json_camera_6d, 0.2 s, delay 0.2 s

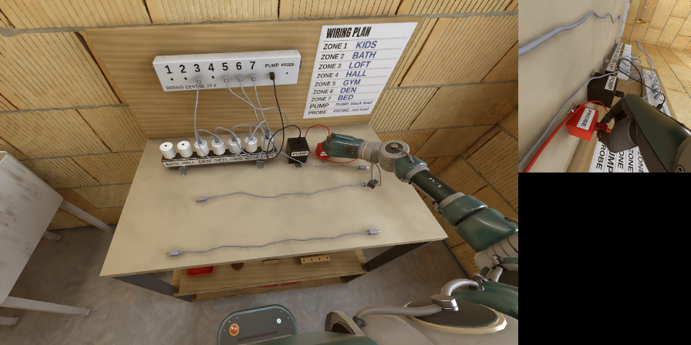R 258 -107 734, -11 -41 91, -99 4 -10, 1, tips 14 38 123, 15 61 127, 7 45 63, -10 43 56, -22 42 51. Base. Head -9 52. Camera 583, 0 -61 -79
{"arm": {"position": [0.258, -0.107, 0.734], "rotation": [-0.003, 0.913, 0.409, -0.994, 0.043, -0.103], "gripper": 0.001, "thumb": [0.014, 0.038, 0.123], "index": [0.015, 0.061, 0.127], "middle": [0.007, 0.045, 0.063], "ring": [-0.010, 0.043, 0.056], "little": [-0.022, 0.042, 0.051]}, "base": [0.000, 0.000, 0.000], "head": [-0.152, 0.910]}

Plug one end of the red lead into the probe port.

{"arm": {"position": [0.259, -0.106, 0.736], "rotation": [0.002, 0.914, 0.405, -0.994, 0.047, -0.101], "gripper": 0.007, "thumb": [0.014, 0.031, 0.123], "index": [0.014, 0.066, 0.126], "middle": [0.007, 0.045, 0.064], "ring": [-0.011, 0.043, 0.057], "little": [-0.021, 0.042, 0.051]}, "base": [0.000, 0.000, 0.000], "head": [-0.153, 0.909]}
